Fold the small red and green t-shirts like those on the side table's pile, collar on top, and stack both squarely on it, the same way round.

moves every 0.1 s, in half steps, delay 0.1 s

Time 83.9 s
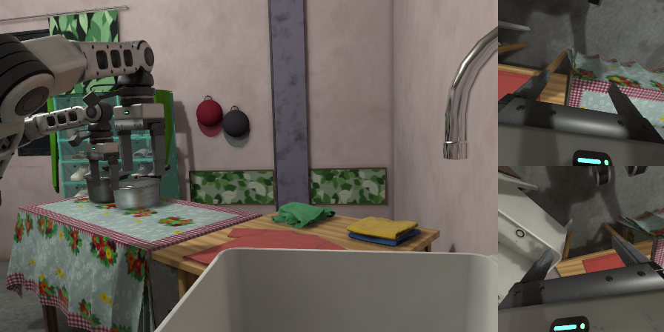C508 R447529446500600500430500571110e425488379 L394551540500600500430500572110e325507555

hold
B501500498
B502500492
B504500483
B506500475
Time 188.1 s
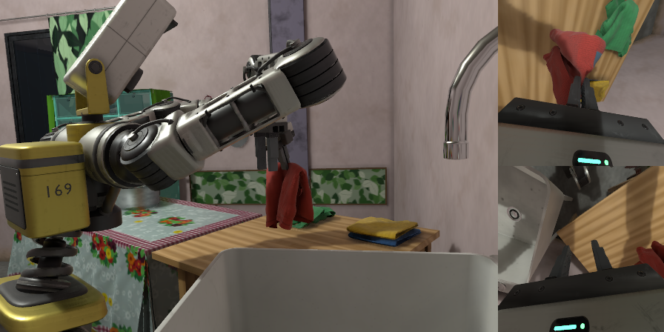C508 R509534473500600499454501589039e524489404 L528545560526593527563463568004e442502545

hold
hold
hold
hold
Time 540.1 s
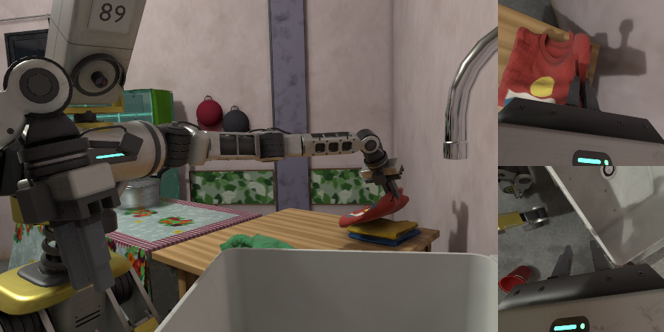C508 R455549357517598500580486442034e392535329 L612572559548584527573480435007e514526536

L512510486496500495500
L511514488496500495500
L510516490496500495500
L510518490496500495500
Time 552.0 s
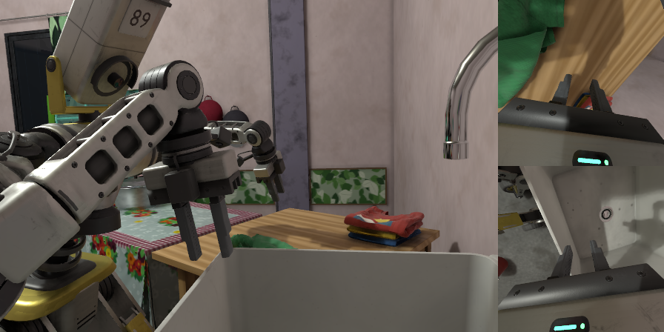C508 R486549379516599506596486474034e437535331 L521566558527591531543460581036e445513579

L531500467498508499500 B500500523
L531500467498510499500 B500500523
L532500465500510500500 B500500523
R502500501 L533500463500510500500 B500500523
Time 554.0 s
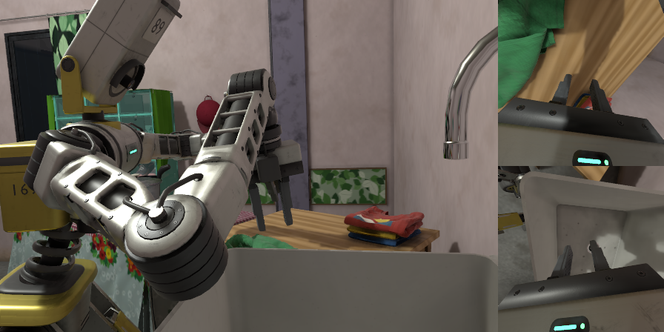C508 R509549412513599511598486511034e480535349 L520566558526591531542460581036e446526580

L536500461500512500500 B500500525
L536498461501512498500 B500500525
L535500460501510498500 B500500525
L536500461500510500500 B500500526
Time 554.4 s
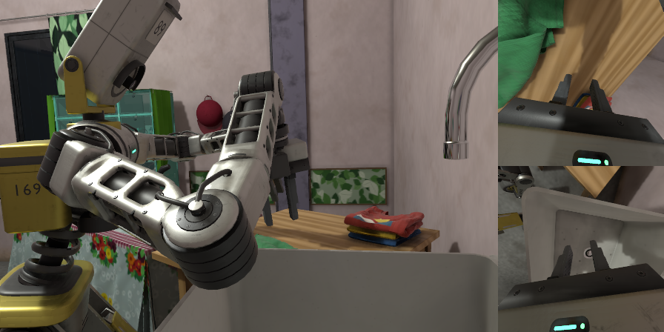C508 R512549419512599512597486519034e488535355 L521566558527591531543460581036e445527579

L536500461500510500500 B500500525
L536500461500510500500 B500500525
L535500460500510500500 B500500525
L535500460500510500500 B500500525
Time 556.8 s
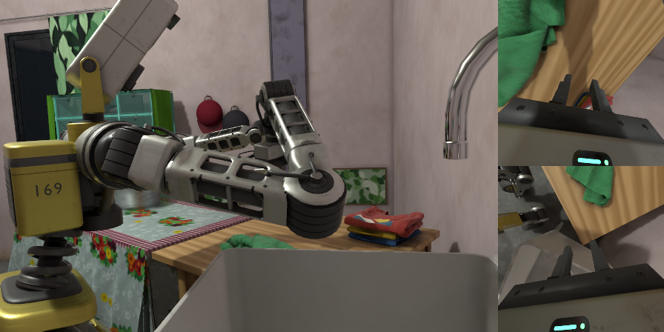C508 R518549461506599516582486555034e522535393 L522566557527591531543460581036e440527564

L524500475500508500500 B500500517
L525500473500508500500 B500500516
R501500498500502500500 L525500473500506500500 B500500516
L524500475500506500500 B500500515
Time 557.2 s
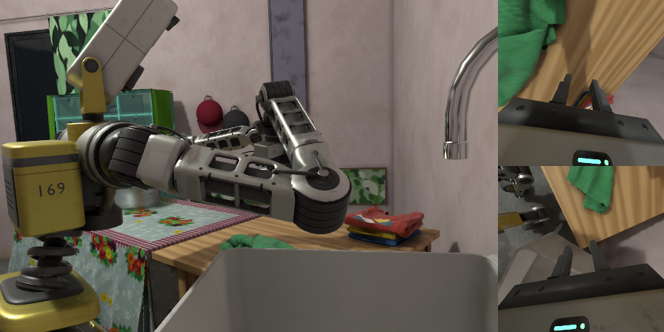C508 R518549466505599516579486559034e525535398 L522566556528591530544460581036e439527561

L523500476500506500500 B500500514
R499500497 L520500477500506500500 B500500514
L520500477500506500500 B500500513
L519500479500506500500 B500500513
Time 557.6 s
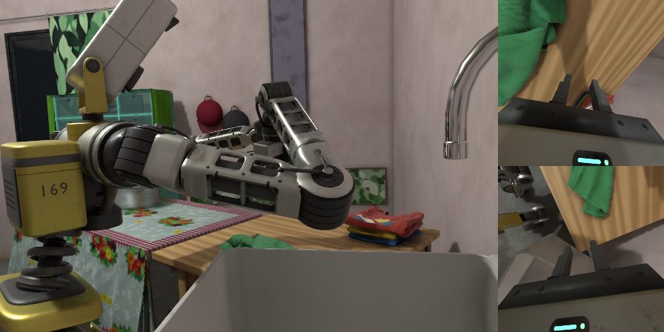C508 R517549470505599516577486562034e527535403 L523566556527591530544460581036e439527558

R501500498 L519500479500506500500 B500500512
L518500480500506500500 B500500511
R501500498500502500500 L517500482500504500500e515492486 B500500510
R501500498 L515500481500504500500e511490488 B500500510
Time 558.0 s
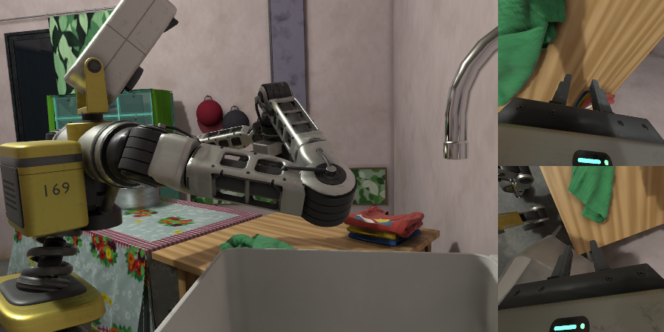C508 R517549474504599517575486565034e529535407 L523566556527591530545460580036e438527555

L514498483500504500500 B500500510
R499500497 L514498483500504500500 B500500509
R500500496 L513500485501504498500 B500500508
L512500486501504498500 B500500507
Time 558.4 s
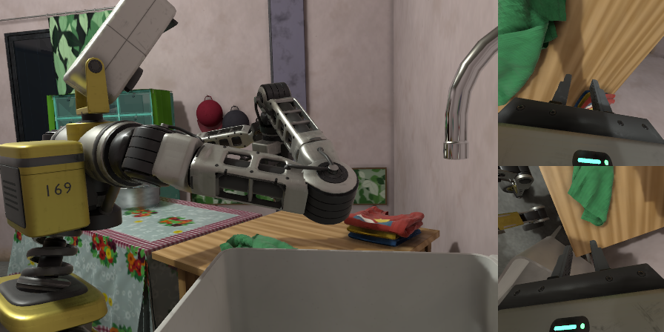C508 R516549476504599517573486566034e530535410 L523566555527591530545460580036e438525553

R501500498 L511502488500504500500 B500500507
R501500498500502500500 L511500488 B500500506
R501500498 L509500489500502500500 B500500505
R500500496 L508500491500502500500 B500500504
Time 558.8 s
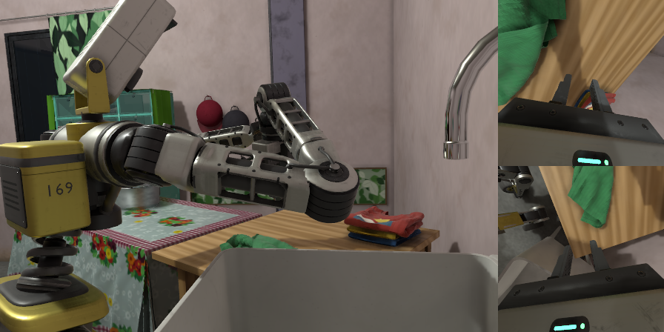C508 R516549478504599517573486567034e531535411 L524566555528591530545460580036e438525552

L507500492500502500500 B500500504
R501500498 L507500492500502500500 B500500503
R501500498 L506500494500502500500 B500500502
L505500496500502500500 B500500502
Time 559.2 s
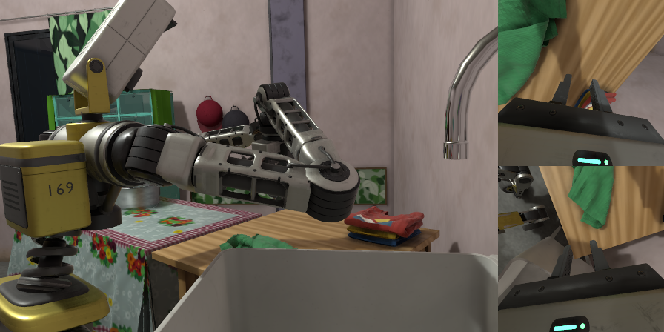C508 R516549478504599517572486568034e531535412 L525566554528591530545460580036e439525550

R499500497 L503500495
R499500497500502500500 L502500497
R502500497 L502500497
R501500498
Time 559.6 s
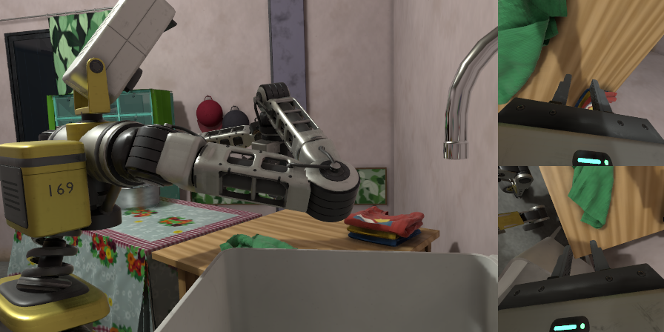C508 R516549478504599517572486568034e532535412 L525566554528591530546460579036e439525550

hold
hold
R504510505496514502500e502494501 L488502484498498499500
R508520507495528504500e502488497 L477504468498496496500
R509524508493534505500e503486499 L474506464498494496500
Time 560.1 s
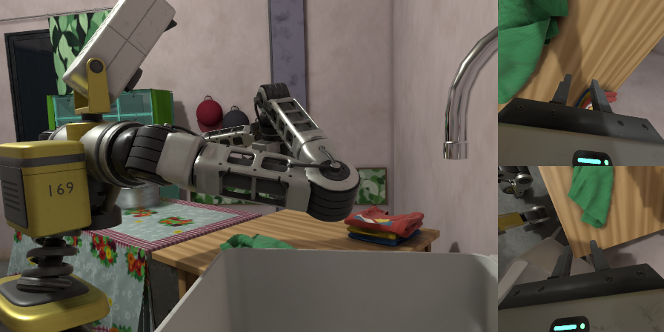C508 R516549478503599516575487565034e532534412 L524566552528591530545460580036e438525550

R509524508493534505500e504486498 L474506464498494496500
R508524509494534506500e503486499 L476508465497494498500
R507524508494534506500e503486499 L476508465497494498500
R507524508493534505500e503486506 L478506466498494496500
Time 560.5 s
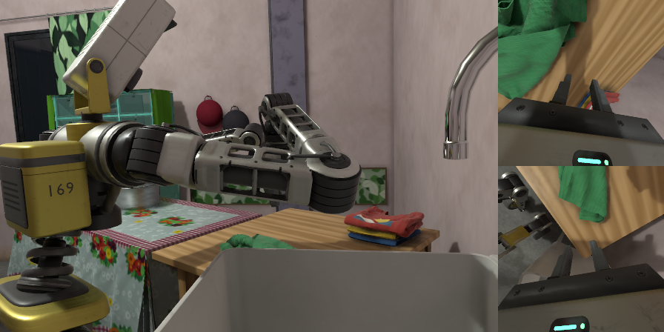C508 R518555480503600510590493544034e532531412 L518568544530591529541460582036e435528553

R507522508493534505500e503488506 L478508466498496496500
R507522508494532506500e502488504 L478508466497496498500
R506524506494532506500e501490505 L480508467497494498500
R506522506493534505500e502496508 L481506468498494496500
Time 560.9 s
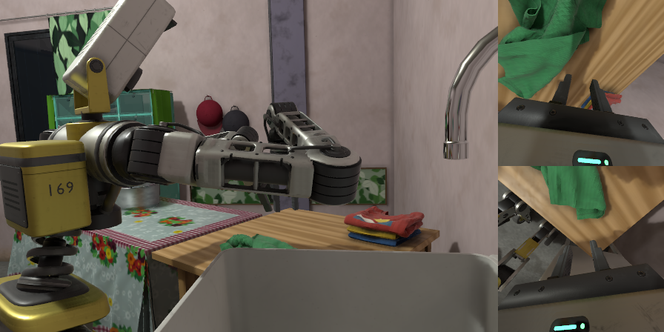C508 R520561482500600503599500517034e533528413 L513570536531591528536461585036e433531555

R506522506493534505500 L481508468498496496500
R506522506495534504500 L483510469497496498500
R506522506495532504500 L485510470497494498500
R505522507493532505500 L485508470498494496500
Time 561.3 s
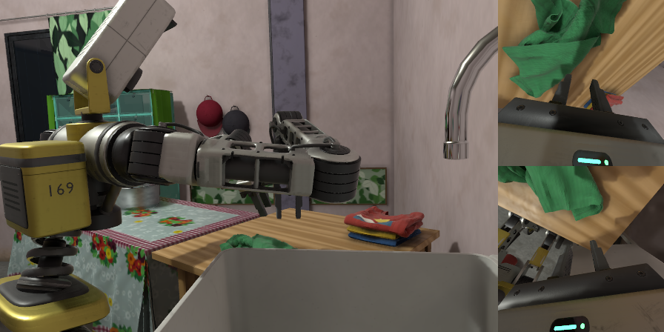C508 R521565483496600499600503494034e533529415 L509571530532591528532462587036e433533555

R503522506493534505500 L484510472498494496500
R504522505493534505500 L485510473498494496500
R504520505494534506500 L485510473498496496500
R504520505494532506500 L487510474497496498500
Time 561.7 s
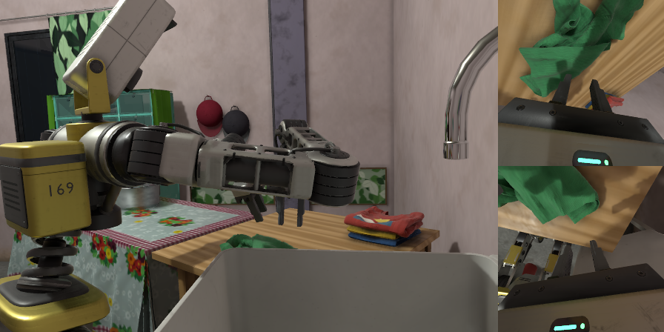C508 R522570484492600495595506469034e533531417 L506573524534590528527463589036e433536554

R502522504493532505500 L489510475497494498500
R502522504493534505500 L489510475498494496500
R502520504494534506500 L489512475498494496500
R502520504494534506500 L491512476498496496500
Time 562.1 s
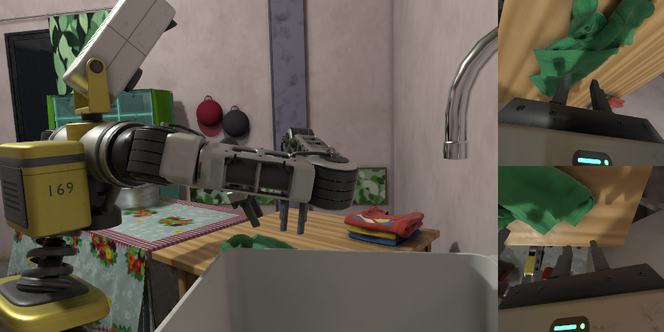C508 R523574485486599493584508446034e533533418 L503575519535590527522464591036e433539553

R501520503493534505500 L492510477498496496500
R501520503493532505500 L494510478497494498500
R501520503494532506500 L494512478498494499500
R500520500494534506500 L495514481501496498500
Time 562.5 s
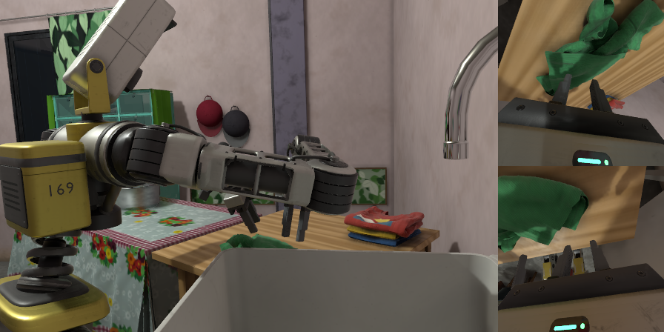C508 R523579486480598492567508426034e532535419 L501578513536590526518466592036e433541551

R500520500493532505500 L495512481501496498500
R499520502494528503500 L496512479498494499500
R498520503495526504500 L496514479498494499500
R496518502495524504500 L497516482501496498500
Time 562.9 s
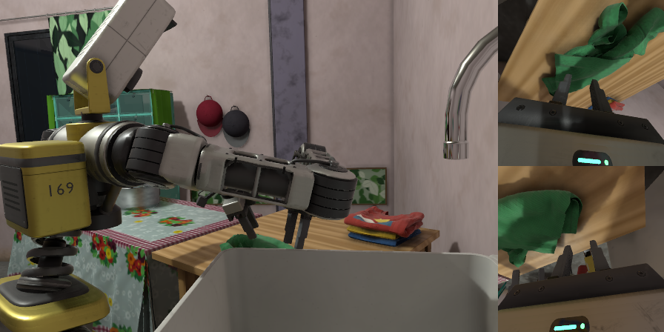C508 R523583486474596493548506412034e532537419 L500580509536589528514466593036e435543548

R495518504495522504500 L497514482501496498500
R495518504496522502500 L498514480499496497500
R495518504496524502500 L499516481499494497500
R494518506495524504500 L501518482
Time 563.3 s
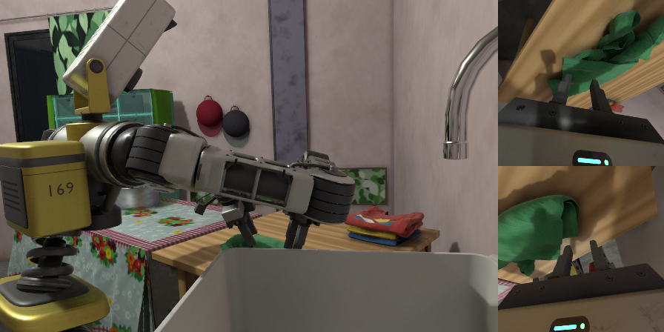C508 R522587487470595495531504405034e531539419 L500584505536589529510465593036e436546545

R494518506495524504500 L500516484500496500500
R494518506495524504500 L502516485499494497500
R494516506495522504500 L502516485
L501510491500498500500
